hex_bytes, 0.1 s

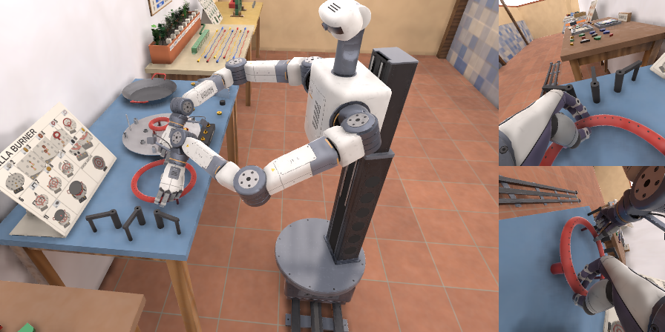R -328 777 1003, -42 91 -3, 7 0 -100, 15, tips 15 31 124, 24 60 126, 6 61 125, -9 40 59, -21 40 54. L -312 778 784, -42 91 -4, -8 0 100, 13, tips 15 -32 124, 25 -60 125, 6 -59 125, -10 -40 61, -21 -40 55. Base. Camera 819, 0 63 78, 100 1 0

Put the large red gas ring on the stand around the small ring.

7FC8017F6800800800FF38008008008008008008008008007F480B7EF7FD80A7F380A7FE7F97FC80180BFFF800800800800800800800800800800800800800800800800800800
